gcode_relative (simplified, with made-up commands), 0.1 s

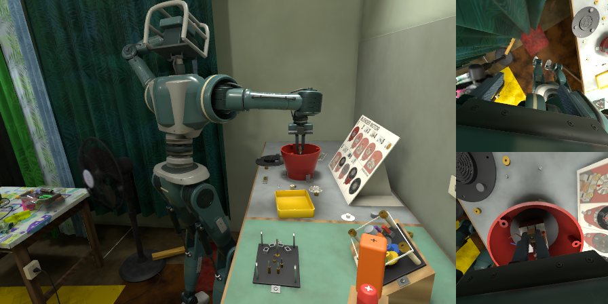R 462 -298 137, 0 1 -100, 57 -82 -1, 14. L 247 252 523, 0 0 -100, 0 -100 0, 110. Base. Camera -626 -987 541, 63 71 -30, 73 -68 -8

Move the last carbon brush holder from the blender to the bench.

T1 G91 G1 X-2.7 Y4.5 Z11.1 A0.1 B-0.1 C1.7 S10.8
